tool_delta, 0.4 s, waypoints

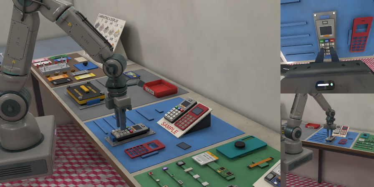R -109 576 1183, 1 100 0, 46 0 -89, 21. Base. Camera 631, -3 36 93, 100 7 0

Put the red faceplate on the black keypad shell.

R490502504500500500500 B500500500
